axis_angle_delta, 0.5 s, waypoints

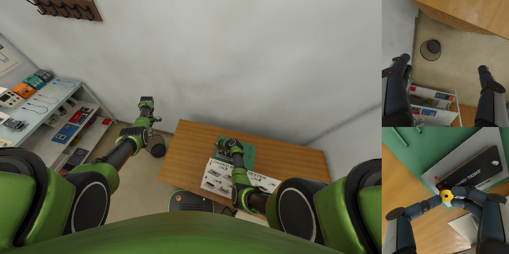R 486 -229 46, -1 1 -100, -73 -68 0, 14, tips 0 -14 126, 12 18 131, -12 16 131. L 595 305 192, 0 0 -100, -100 0 0, 126, tips 0 75 145, 12 -74 147, -12 -74 147. Base. Camera 101 3 1049, 52 2 -86, 3 -100 0

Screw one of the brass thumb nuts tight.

right position: 0.2 -0.1 -0.2; rotation: -0.03 -0.42 -0.91 0.9; gripper: 2.5; thumb: 0.0 -0.6 0.1; index: 0.0 0.5 0.0; middle: 0.0 0.6 0.0
left position: 0.0 0.0 0.0
base: 0.0 0.0 0.0
